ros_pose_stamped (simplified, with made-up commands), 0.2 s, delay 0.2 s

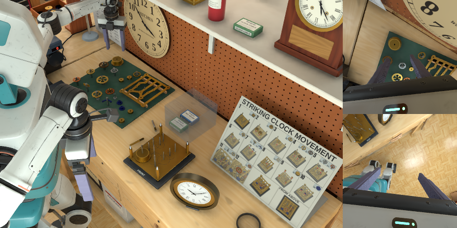R 301 -265 412, 0 0 -100, 0 -100 0, 128. L 329 717 134, -1 -2 -100, 96 -29 0, 68. Base. Camera 465 -866 1199, 6 71 -70, 100 -10 -1
right_pose: {position: {x: 0.3011, y: -0.2649, z: 0.4117}, orientation: {x: -1.000, y: 0.000, z: -0.001, w: 0.001}}
right_gripper: {position: 0.1280}
left_pose: {position: {x: 0.3286, y: 0.7174, z: 0.1340}, orientation: {x: 0.804, y: 0.595, z: -0.008, w: 0.006}}
left_gripper: {position: 0.0683}
base: {forward: 0.0000, left: 0.0000, turn_left: 0.000}

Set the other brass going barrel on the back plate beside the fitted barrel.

right_pose: {position: {x: 0.3015, y: -0.2650, z: 0.4116}, orientation: {x: -1.000, y: 0.000, z: 0.000, w: 0.001}}
left_pose: {position: {x: 0.3225, y: 0.7593, z: 0.0720}, orientation: {x: 0.794, y: 0.608, z: -0.002, w: 0.000}}
base: {forward: -0.0001, left: 0.0000, turn_left: 0.000}
